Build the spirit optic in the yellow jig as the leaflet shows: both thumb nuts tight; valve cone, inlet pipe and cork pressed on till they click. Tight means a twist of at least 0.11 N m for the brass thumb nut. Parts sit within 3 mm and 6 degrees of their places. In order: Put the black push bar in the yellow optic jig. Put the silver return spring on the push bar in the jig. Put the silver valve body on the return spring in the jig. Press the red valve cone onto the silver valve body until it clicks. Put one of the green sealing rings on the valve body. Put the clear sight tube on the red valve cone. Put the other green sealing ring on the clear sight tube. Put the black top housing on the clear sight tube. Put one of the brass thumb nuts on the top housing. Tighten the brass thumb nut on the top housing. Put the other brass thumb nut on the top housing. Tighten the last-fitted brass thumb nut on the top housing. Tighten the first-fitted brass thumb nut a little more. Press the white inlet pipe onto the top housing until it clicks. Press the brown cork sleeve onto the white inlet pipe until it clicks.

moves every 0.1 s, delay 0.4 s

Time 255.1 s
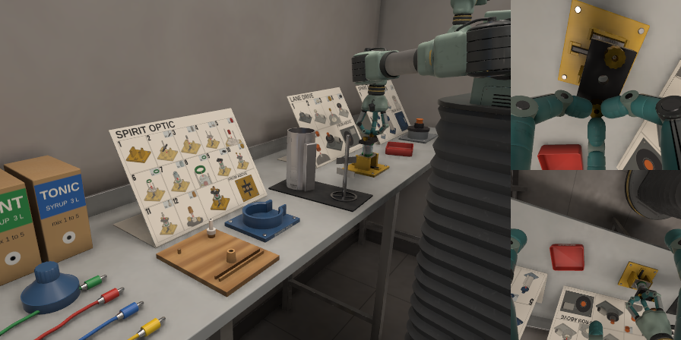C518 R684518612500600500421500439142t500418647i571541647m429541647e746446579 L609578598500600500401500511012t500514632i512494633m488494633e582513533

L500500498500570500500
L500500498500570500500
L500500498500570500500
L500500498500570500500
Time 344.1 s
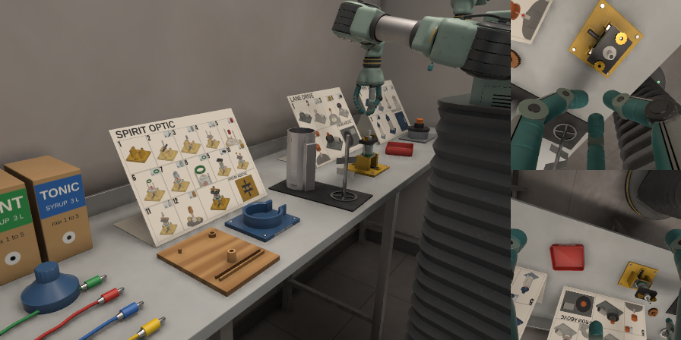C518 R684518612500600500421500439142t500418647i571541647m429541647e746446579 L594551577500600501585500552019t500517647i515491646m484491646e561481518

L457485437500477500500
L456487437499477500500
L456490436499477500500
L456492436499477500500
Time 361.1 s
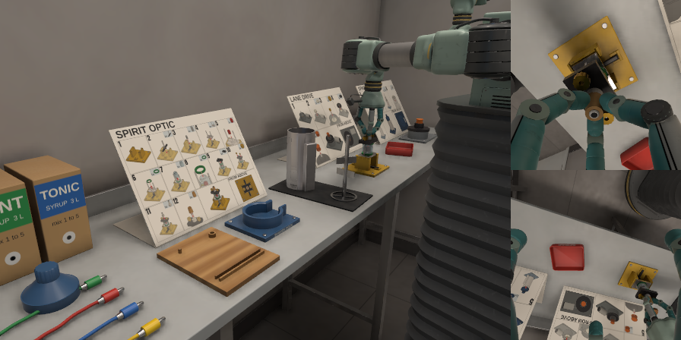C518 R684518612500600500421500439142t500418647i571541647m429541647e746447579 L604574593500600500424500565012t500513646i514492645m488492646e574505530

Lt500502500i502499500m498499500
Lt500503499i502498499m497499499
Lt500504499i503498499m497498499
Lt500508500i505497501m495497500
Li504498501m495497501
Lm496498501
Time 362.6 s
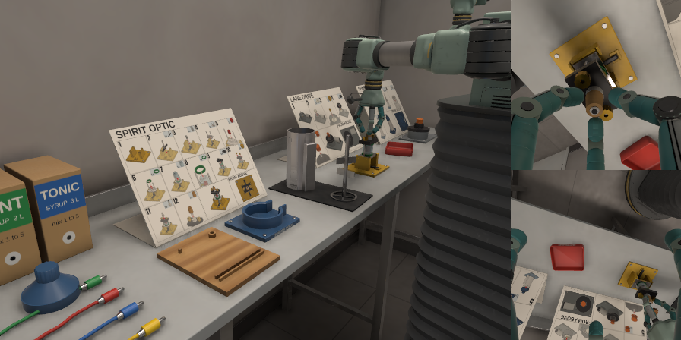C518 R684518612500600500421500439142t500418647i571541647m429541647e746447579 L604569593500600500424500565031t500523646i520489646m479488646e574502530

L474470489
L473477489
L478483490
L487490493
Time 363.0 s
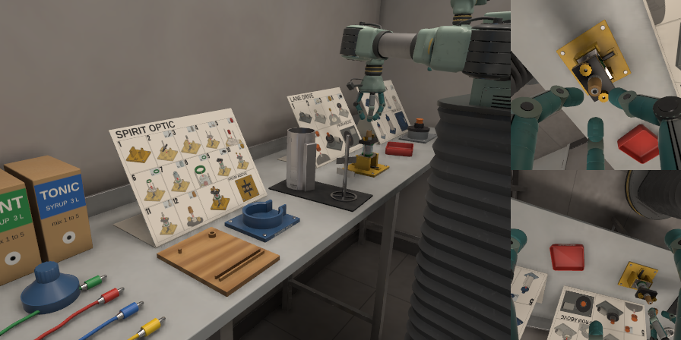C518 R684518612500600500421500439142t500418647i571541647m429541647e746447579 L601555592500600500424499565031t500523646i520489646m479488646e571492527

hold
hold
L500498498
hold
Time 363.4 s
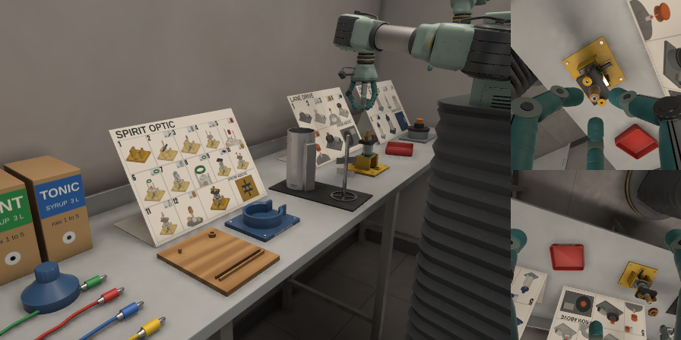C518 R684518612500600500421500439142t500418647i571541647m429541647e746447579 L593549589500600500424500565031t500523646i520489646m479488646e566488523

hold
L499499498
hold
hold
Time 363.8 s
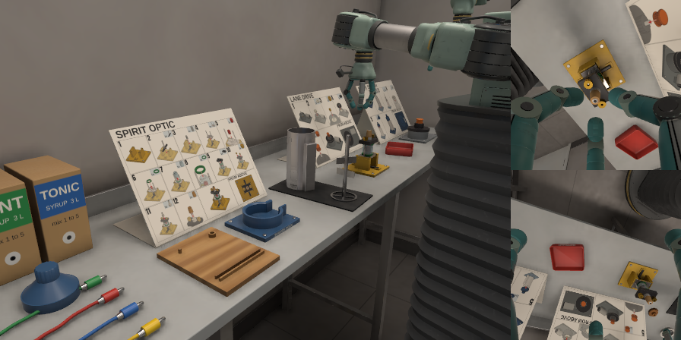C518 R684518612500600500421500439142t500418647i571541647m429541647e746447579 L593549589500600500424500565031t500523646i520489646m479488646e566488523

hold
hold
hold
hold
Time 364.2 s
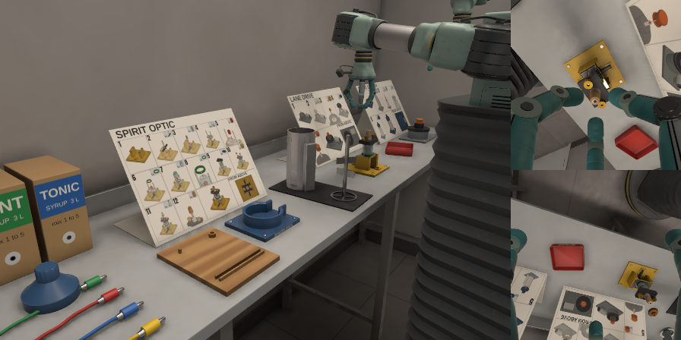C518 R684518612500600500421500439142t500418647i571541647m429541647e746447579 L592549589500600500424500565031t500523646i520489646m479488646e566488523

hold
hold
hold
hold
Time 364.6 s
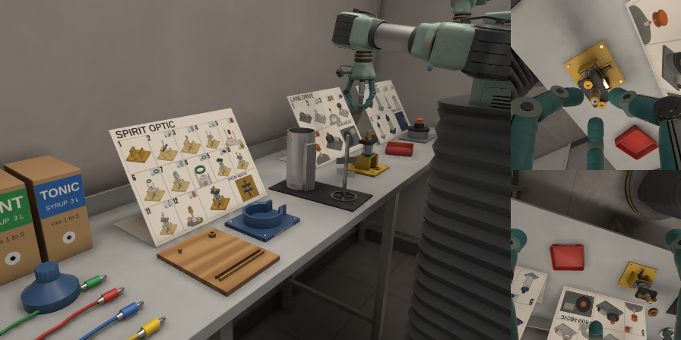C518 R684518612500600500421500439142t500418647i571541647m429541647e746447579 L593549589500600500424500565031t500523646i520489646m479488646e566488523

hold
hold
hold
hold
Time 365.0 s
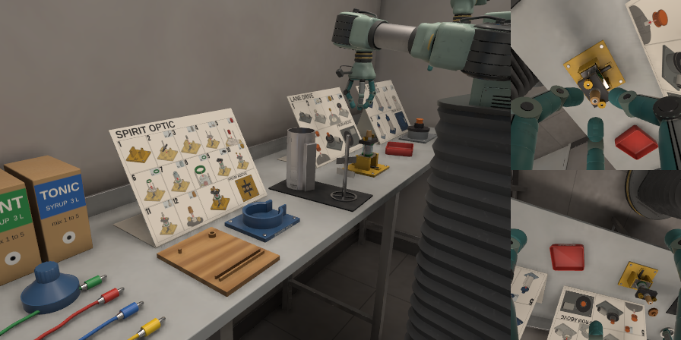C518 R684518612500600500421500439142t500418647i571541647m429541647e746447579 L593549589500600500424500565031t500523646i520489646m479488646e566488523

done
